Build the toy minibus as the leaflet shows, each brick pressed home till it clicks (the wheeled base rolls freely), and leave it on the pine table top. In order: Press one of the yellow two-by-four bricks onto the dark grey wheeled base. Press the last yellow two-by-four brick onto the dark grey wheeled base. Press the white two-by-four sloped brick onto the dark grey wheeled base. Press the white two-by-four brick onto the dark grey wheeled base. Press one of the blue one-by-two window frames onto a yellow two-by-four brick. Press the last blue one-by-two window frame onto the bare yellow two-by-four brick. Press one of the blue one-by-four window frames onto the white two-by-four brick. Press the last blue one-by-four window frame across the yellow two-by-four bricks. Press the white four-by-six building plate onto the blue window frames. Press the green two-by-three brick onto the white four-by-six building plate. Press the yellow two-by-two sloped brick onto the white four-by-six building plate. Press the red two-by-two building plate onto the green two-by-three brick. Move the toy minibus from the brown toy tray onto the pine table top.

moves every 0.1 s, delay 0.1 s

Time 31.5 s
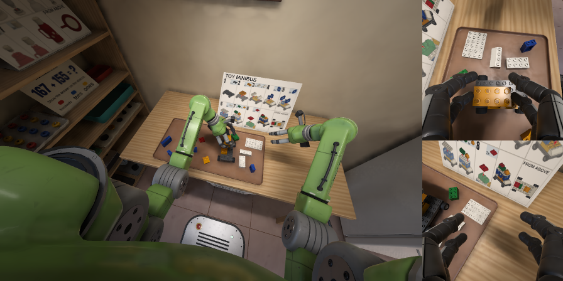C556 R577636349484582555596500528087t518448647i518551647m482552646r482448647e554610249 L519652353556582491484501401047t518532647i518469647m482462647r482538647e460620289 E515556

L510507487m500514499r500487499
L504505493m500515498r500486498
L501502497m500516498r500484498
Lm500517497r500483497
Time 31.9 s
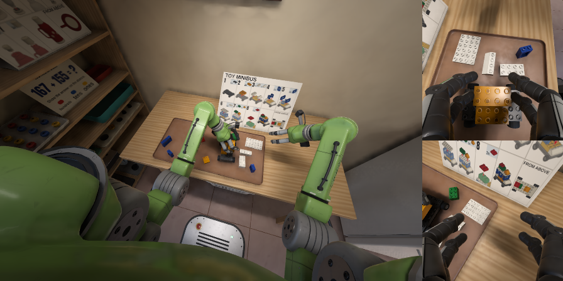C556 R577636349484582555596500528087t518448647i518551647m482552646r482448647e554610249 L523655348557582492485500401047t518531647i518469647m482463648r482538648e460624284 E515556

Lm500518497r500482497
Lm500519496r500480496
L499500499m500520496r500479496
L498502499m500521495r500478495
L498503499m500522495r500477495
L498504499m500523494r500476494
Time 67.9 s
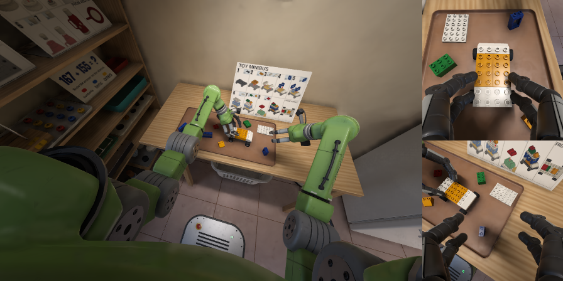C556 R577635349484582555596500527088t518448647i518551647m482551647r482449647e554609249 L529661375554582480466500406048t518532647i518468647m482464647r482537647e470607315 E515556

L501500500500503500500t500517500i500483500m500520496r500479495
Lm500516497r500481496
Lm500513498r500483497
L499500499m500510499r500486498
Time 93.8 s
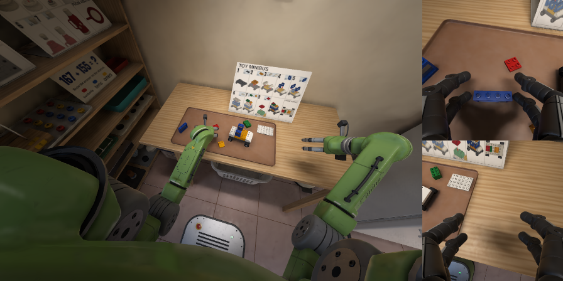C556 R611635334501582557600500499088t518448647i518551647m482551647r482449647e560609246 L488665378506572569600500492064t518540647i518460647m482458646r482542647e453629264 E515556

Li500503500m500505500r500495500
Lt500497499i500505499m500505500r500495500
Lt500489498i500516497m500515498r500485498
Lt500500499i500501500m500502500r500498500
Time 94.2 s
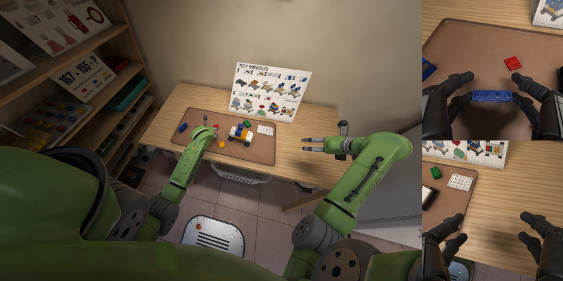C556 R611635334501582557600500499088t518448647i518551647m482551647r482449647e560609246 L488666378506572569600500492056t518536646i518464646m482462646r482538647e453629264 E515556

Lt500503501i500496501m500502500r500498500
hold
Lm500503500r500497500
L499495499500499500500i500499500
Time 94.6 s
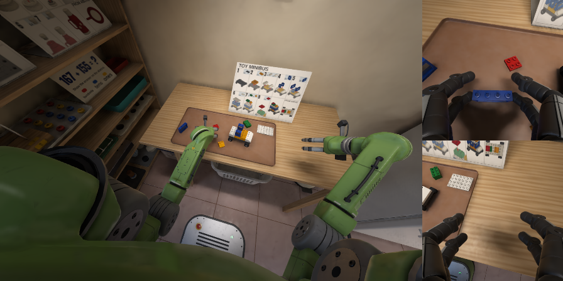C556 R611635334501582557600500499088t518448647i518551647m482551647r482449647e560609246 L488666378506572569600500492057t518537647i518464647m482462647r482539647e453629264 E515556

L499488499m500504500r500496500
L499483500
L500481500r500495500
L500485499m500505500
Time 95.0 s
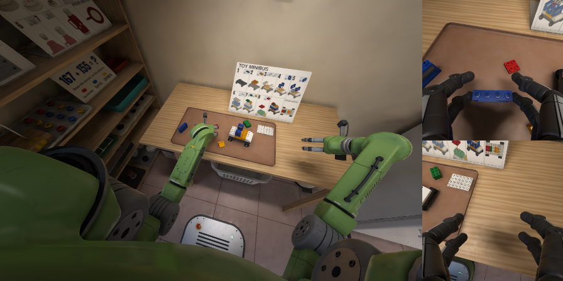C556 R611635334501582557600500499088t518448647i518551647m482551647r482449647e560609246 L488661378505572569600500493057t518537647i518464647m482462647r482538647e453628264 E515556

hold
Lr500495499
Lm500506499r500494499
hold
B504500500
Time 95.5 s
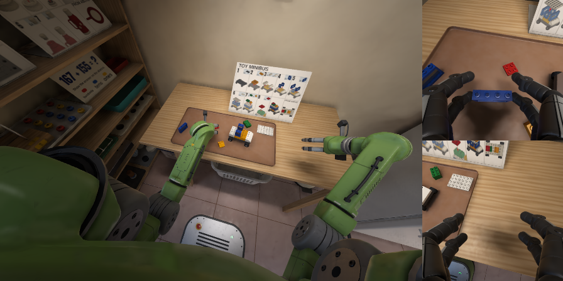C556 R611635334501582557600500499088t518448647i518551647m482551647r482449647e560609246 L488658378505572569600500493057t518537647i518464647m482462647r482538647e453627265 E515556

Lm500507499r500494499 B514500500
B528500500
L500502503r500493499 B539501500
Lm500507499 B542501500
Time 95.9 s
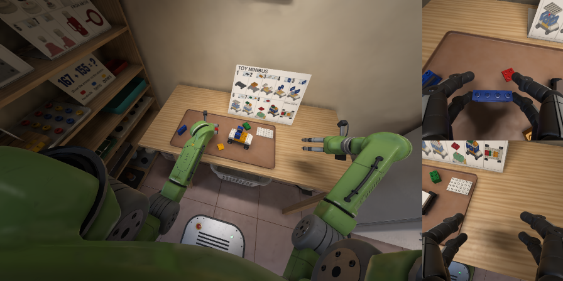C555 R611634336501582558600499498088t518448647i518551647m482551647r482449647e560609247 L488657379505571570600500493057t518537647i518464647m482462647r482538647e454628266 E515556

B535500500
Lm500508499r500492499 B522500501
hold
hold
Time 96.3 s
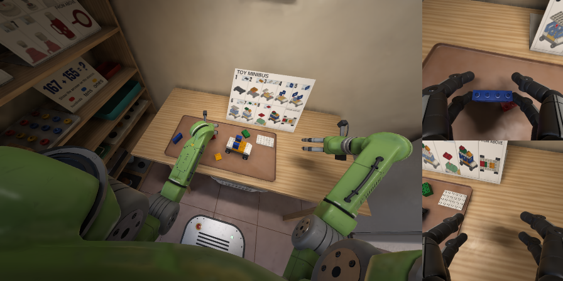C556 R610635333501583556600500499088t518448647i518551647m482551647r482449647e559608242 L487659376505573569600500493057t518537647i518464647m482462647r482538647e452627261 E515556

hold
Lm500509499r500491499
hold
hold
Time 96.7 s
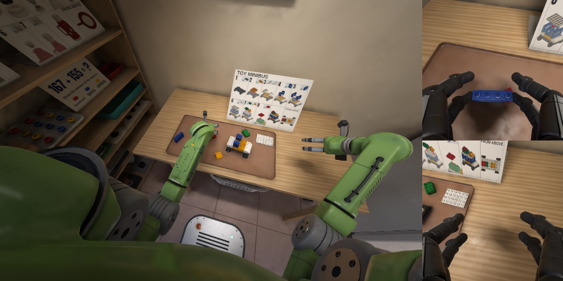C555 R611634335501582557600500499088t518448647i518551647m482551647r482449647e561609247 L488658378505572570600500493057t518537647i518464647m482462647r482538647e454628266 E515556

hold
Lr500490499
Lm500510499
hold
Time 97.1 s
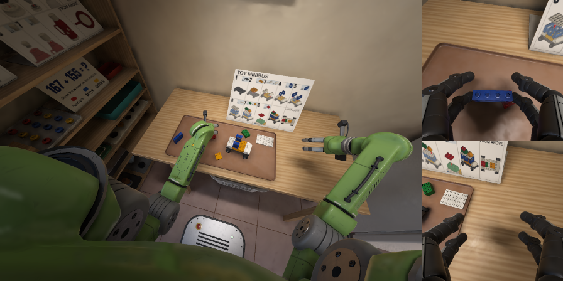C556 R611635334501582557600500499088t518448647i518551647m482551647r482449647e560609245 L488658377505572569600500493057t518537647i518464647m482462647r482538647e453627265 E515556

hold
Lr500489499
Rt500505500i500499500m500499500r500502500
R494499500500501500500t500510500i500493500m500493500r500507500 L501499499500503500500m500511499
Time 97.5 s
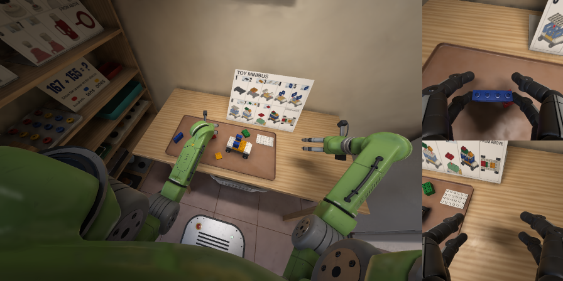C556 R611635335501582557600500499087t518448647i518551647m482551647r482449647e560609246 L488658378505572569600500493057t518537647i518464647m482462647r482538647e453627265 E515556

R488500501500502500500t500513500i500489500m500489500r500511500 L504498500500506500500
R481501506501504500500i500489500m500489500r500511500e492512499 L509497504500512500500e500499502
R477503512501505500500i500496500m500496500r500505500 L514497508500516500500t500498500i500502500m500506499r500494499
R474505518500506500500t500499500r500501500 L516496509500519500500t500495499i500507499m500509499r500491499
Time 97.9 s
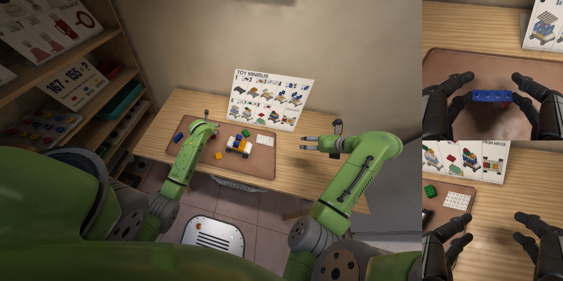C556 R606634337503582558600500494064t518461647i518541647m482541647r482459647e558610245 L491657379513572568598500481057t518537647i518464647m482462647r482538647e454626266 E515556

R473505522500506500500t500505499i500491499m500491499r500508499 L516494509500520499500t500488498i500517497m500517497r500482497
R471506522501506500500t500501500i500498500m500498500r500502500 L513494502500520499500t500483496i500524494m500527494r500473494
R469506521501507500500t500504499i500494499m500494499r500506499 L511493495500520500500t500503501i500495501m500504500r500496500
R465507519501507500500t500498500i500502500m500502500r500498500 L509492489500520500500m500504500
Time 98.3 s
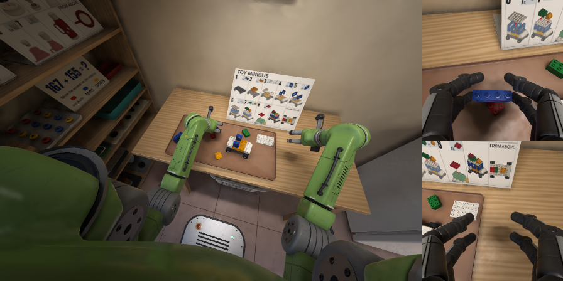C556 R595637345508582557599500486057t518464647i518537647m482537647r482464646e554612246 L498655381531572562589500455025t518522644i518482643m482463647r482537647e454625270 E515556

R463507517501506500500 L508492487500520499500t500511502m500505500
R460507515501506500500 L507492486500520499500m500506499r500494499
R458507512501506500500i500501500 L508492484500520500500m500507499
R456508500501506500500 L508491482500520500500m500508499r500493499
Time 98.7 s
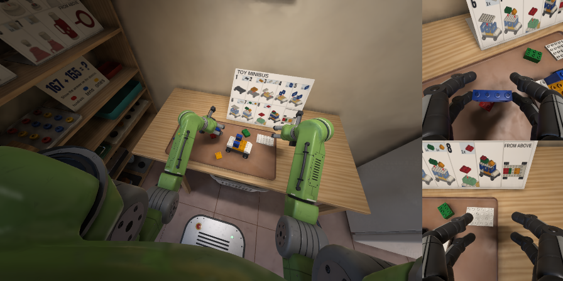C556 R579640353514581557597500476060t518462647i518538646m482538647r482462646e550613247 L502652376548572551573500431052t518534647i518467647m482462647r482538647e453624271 E515556

R454507485501506500500 L508491480500520500500m500509499r500492499
R455506471501507500500 L509491483500520500500r500491499
R458505466501507500500 L510491487499520500500m500510499
R464506476500506500500 L511490491499520500500r500490499
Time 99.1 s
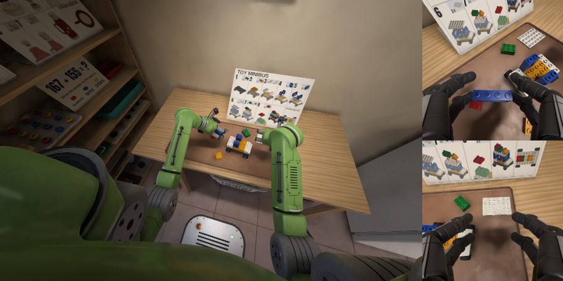C556 R561643346520580556594500467060t518462647i518538646m482538647r482462646e546615239 L506649368560572536551501414053t518535647i518466647m482462647r482538647e453623272 E515556

R470505492500504500500 L512491493499520500500m500511498r500489498
R479504502500503500500 L512492495499521500500
R487502502500502500500 L511492495500520500500m500512498r500488498
R494501500 L511492493500520499500r500487498
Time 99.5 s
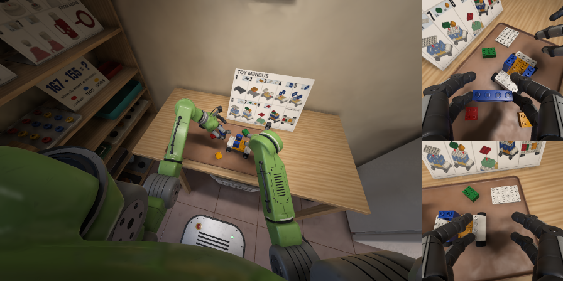C556 R550645343524580555592499461060t518462647i518538646m482538647r482462646e544615234 L511645365567572516524500403053t518535647i518466647m482463647r482538647e454619280 E515556

L511492491500520500500m500513498
R499499498500500501500 L512492492500520500500r500486498
L512492493500520500500m500514498
L512494494499520500500m500515498r500485498
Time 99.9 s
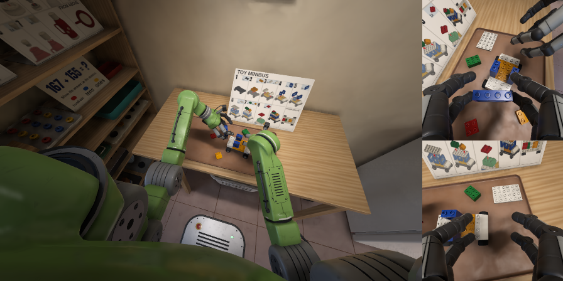C556 R549645343524580555592500460060t518462647i518538646m482538647r482462646e544615234 L516642362570572497496500400053t518535647i518466647m482463647r482538647e457615289 E515556

L511494494499520500500
L510495494500518500500m500516497r500484497
L509495494500515500500r500483497
L506497495500511500500m500517497
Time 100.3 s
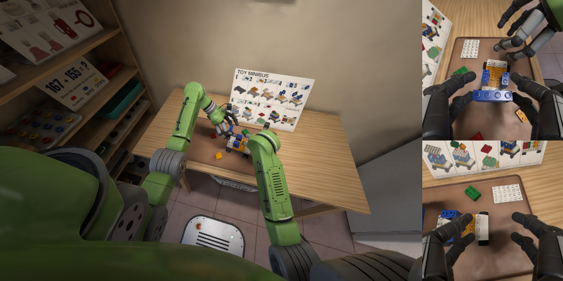C556 R549645342524580555592500460060t518462647i518538646m482538647r482462646e544615234 L520640359566572478469500405053t518535647i518466647m482463647r482537647e460609298 E515556

L504498496500507500500r500482497
L502499498500504500500m500518497
Lr500481497
L500499499m500519497
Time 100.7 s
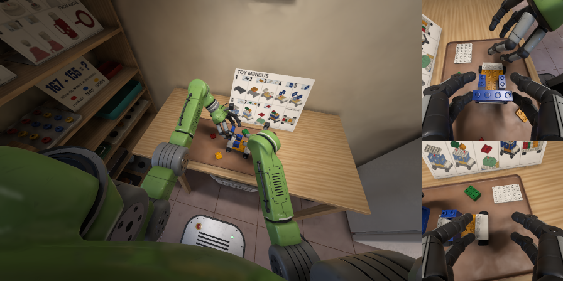C556 R549645343523580555592500461060t518462647i518538646m482538647r482462646e544615234 L522640358564572472460500408053t518535647i518466647m482463647r482537647e462606302 E515556

Lr500480496
Lm500520496
Lr500479496
R501500499 L500499499m500521496
Lr500478496
L501499499m500522496
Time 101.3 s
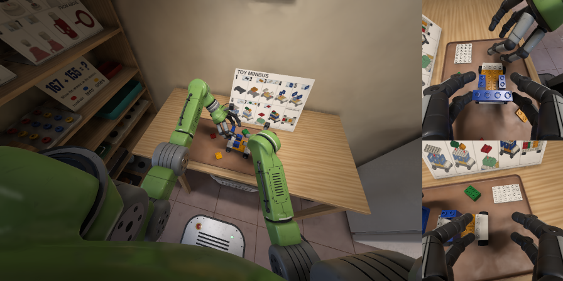C556 R549645343523580555592500461060t518462647i518538646m482538647r482462646e544615234 L522640358564572472460500408053t518535647i518466647m482463647r482537647e462606302 E515556

R500499499 Lm500522495r500477495
Lm500523495
Lr500476495
R500501499 L499502499m500524495
R500504499 L499509499
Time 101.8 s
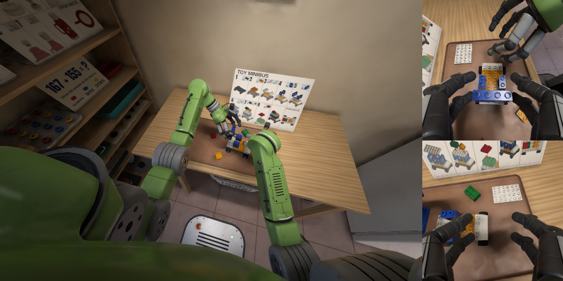C556 R549645343523580555592500461060t518462647i518538646m482538647r482462646e544615234 L522640358564572472460500408053t518535647i518466647m482463647r482537647e462606302 E515556

R500509499e500508502 L499516499m500525495r500475495e500503500
R500515499 L500519500m500525494r500475494
R500519499 L500518499501500500500m500526494r500474494
R500519499 L500514499
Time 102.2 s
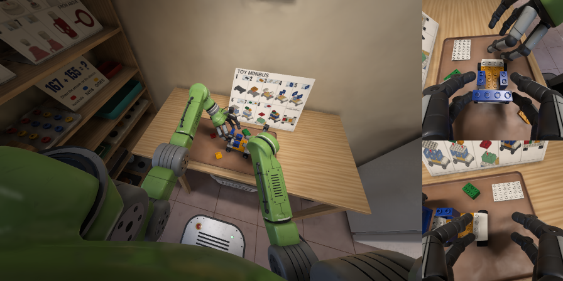C556 R550649343523580555592500461060t518462647i518538646m482538647r482462646e544617234 L522646358564572472460499408053t518535647i518466647m482463647r482537647e462607301 E515556

R500515499500501500500 L500509498m500527494
R500511499 L500504499r500473494
R500506499 Lm500527493
R500503499 Lm500528493r500472493
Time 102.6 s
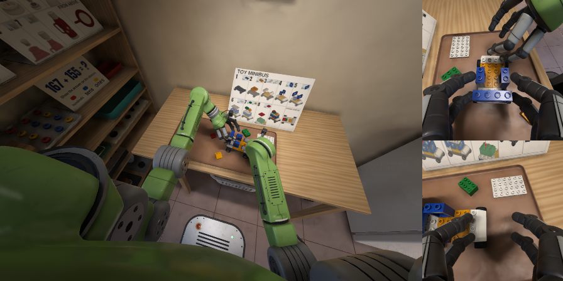C556 R550655343524580555592500460060t518462647i518538646m482538647r482462646e544619233 L522649358564572472460500408053t518535647i518466647m482463647r482537647e462609301 E515556

hold
Lm500529493
Lr500471493
Rr500499501
L499500499m500530492r500470492
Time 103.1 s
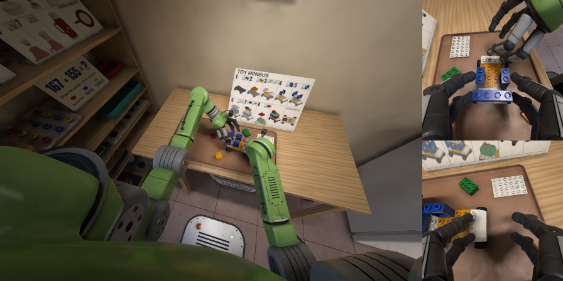C556 R550655343523580555592501460060t518462647i518538646m482538647r482462646e544619233 L522649358564572472460500408053t518535647i518466647m482463647r482537647e462609301 E515556

L499501499
L499501499m500531492
L499502499r500469492
Rr500500501 L500502499m500532491
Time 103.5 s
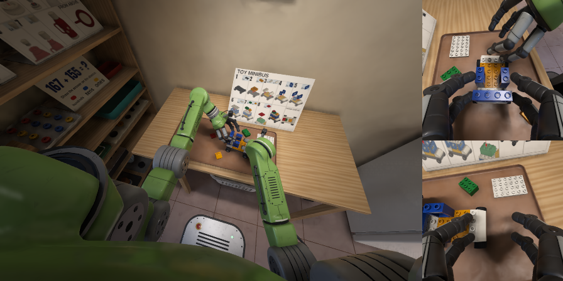C556 R550655343523580555592501460060t518462647i518538646m482538647r482462646e544619233 L522650358564572472460500408053t518535647i518466647m482463647r482537647e462609301 E515556

L500503499
L500505499r500468491
L500507499m500533491
L500509498r500467491
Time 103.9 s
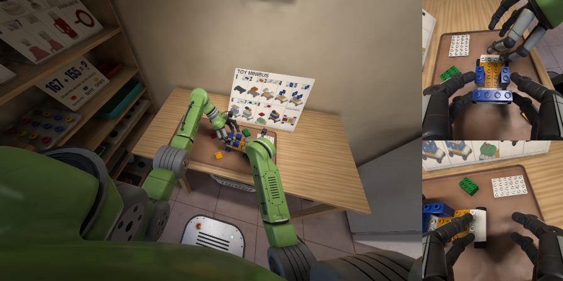C556 R549655343523580555592501460060t518462647i518538646m482538647r482461647e544619233 L522651358564572472460501408053t518535647i518466647m482463647r482537647e462610301 E515556

L500510498m500533491
Rr500503500 L499510498m500534490r500467491
hold
Lm500534490r500466491
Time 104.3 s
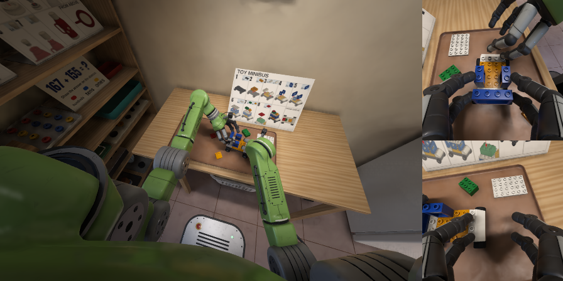C556 R550655343523580555592501460060t518462647i518538646m482538647r482463647e544619234 L522652359564572473460501408053t518535647i518466647m482463646r482537646e462611301 E515556

L500507497499500501500m500535490r500466490
Lr500465490
Rr500499500 Lm500536490
Lr500465490
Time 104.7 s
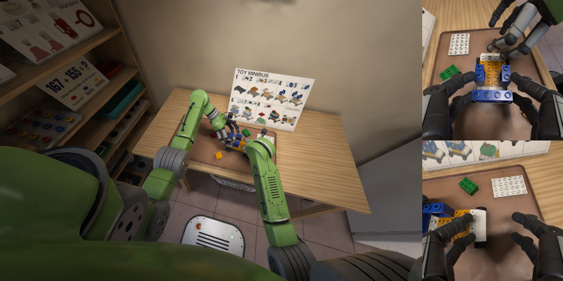C556 R550655343523580555592501460060t518462647i518538646m482538647r482463647e544619234 L522652359564572473460501408053t518535647i518466647m482463646r482536646e462611301 E515556

Lm500536489
Rr500498500 Lm500537489r500464490
L500508498
L500509497
Rr500498501 Lm500538489
L499510497r500463489
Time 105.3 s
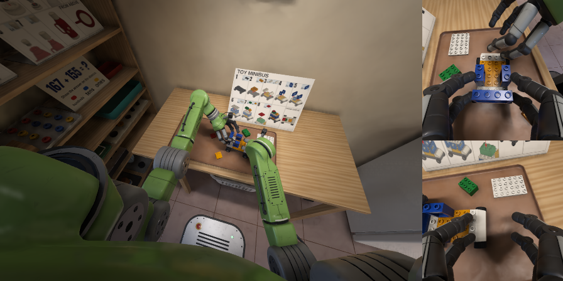C556 R550655343524580555591501460060t518462647i518538646m482538647r482463646e544619234 L522652359564572473461501408053t518535647i518466647m482463646r482536646e462611302 E515556

Lm500538488
Lm500539488r500462489
Rr500498501
L500509497
L500510497
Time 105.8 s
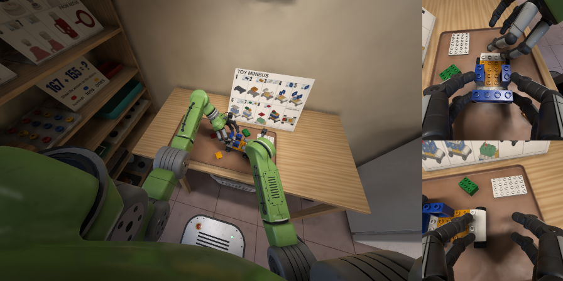C556 R550655343523580555592501460060t518462647i518538646m482538647r482462647e544619234 L522652359564572473461501408053t518535647i518466647m482463646r482536646e462611301 E515556

hold
R500503499499500499500r500497500 L500511497
L500512497
hold
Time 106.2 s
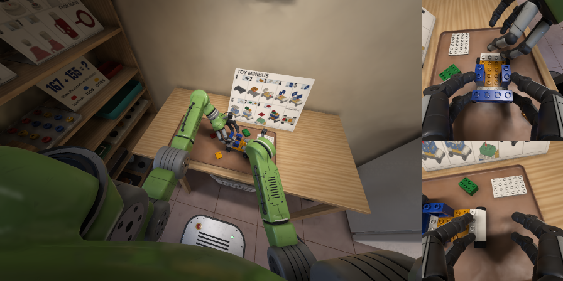C556 R550655343524580555591501460060t518462647i518538646m482538647r482463647e545619234 L522652359564572473461501408053t518535647i518466647m482463646r482536646e462611302 E515556

hold
L500508497t500502500i500497500m500537489r500464490
L500505498t500508500i500492500m500532491r500469492
L500502499t500513500i500487500m500526494r500475495
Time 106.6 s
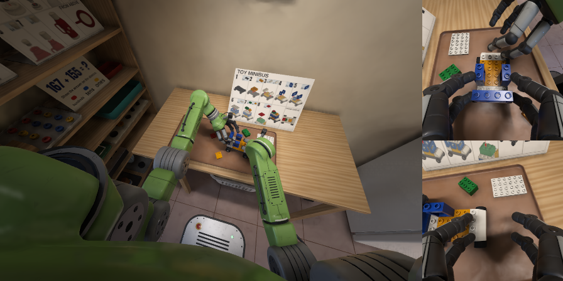C556 R550655343524580555591501460060t518462647i518538646m482538647r482462646e545619234 L522652359564572473461501408054t518535647i518466647m482463646r482536646e462611302 E515556

R501502500r500496501 L500499499t500515500i500485500m500519497r500482498
R501501499 Lm500517498r500484498
R500499499 Lm500514499r500487499
R500495499 Lm500511499r500489499
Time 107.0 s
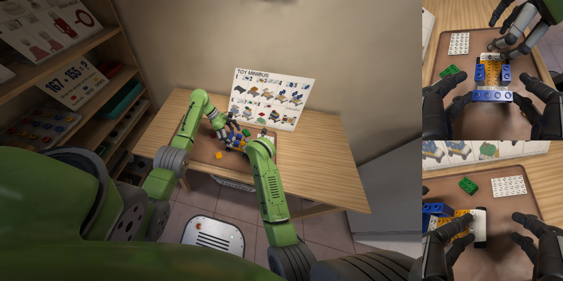C556 R550655343524580555592500460060t518462647i518538646m482538647r482462646e544619233 L522652358564572473460500408085t518551647i518451647m482463647r482537647e462610301 E515556

R500491499 Lm500508499r500492499
R500489499r500501500 Lm500505500r500495500
R499490499r500503499 Lm500503500r500497500
R499493499 Lm500501500r500500499
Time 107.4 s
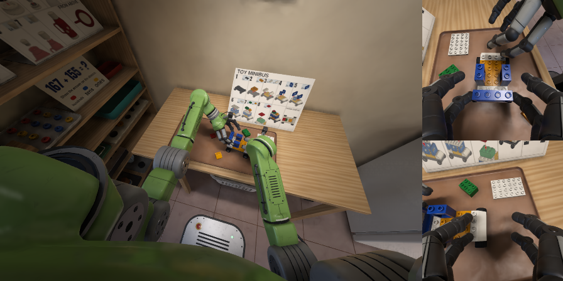C556 R550652343524580554592500460060t518462647i518538646m482538647r482459647e544618234 L522652358564572472460500408088t518552647i518449647m482462647r482538647e462610301 E515556

Lm500498500r500503500
Lm500495500r500505500
Lm500493500r500507500
Lm500491500r500510500
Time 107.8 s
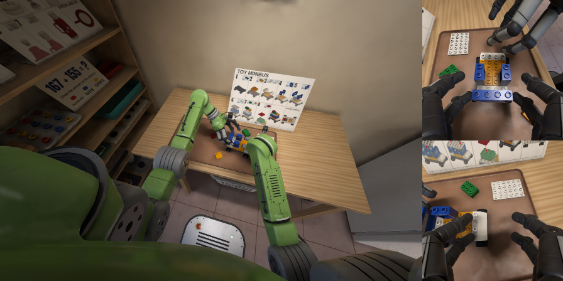C556 R550651343524580554592500460060t518462647i518538646m482538647r482462646e544618234 L522652358564572472460500408088t518552647i518449647m482460647r482541647e462610301 E515556

R500500499 Lm500491500r500509500
hold
Lm500496499r500503499
hold
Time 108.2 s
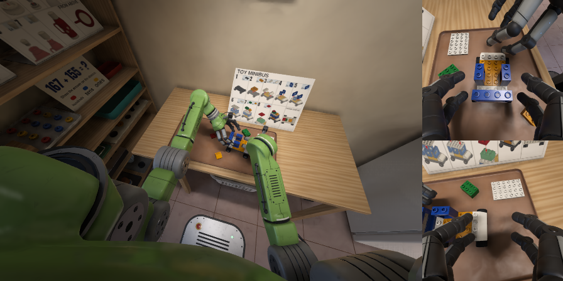C556 R550651343524580554592500460060t518462647i518538646m482538647r482462646e544618234 L522652358564572472460500408088t518552647i518449647m482450647r482551647e462610301 E515556

hold
L499493499
L497486499500499500500
L488477500500495500500
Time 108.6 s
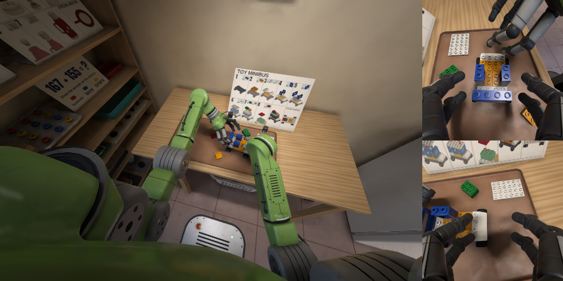C556 R550651343524580554592500460060t518462647i518538646m482538647r482462646e544618234 L522650358564572473461500408088t518552647i518449647m482448646r482552646e462610301 E515556

R499498499500499500500 L478471501500490501500
R493493501500497500500 L468467502501485501500
R485486503501495500500 L461468502500483501500
R473477507502490499500 L457475503500481502500
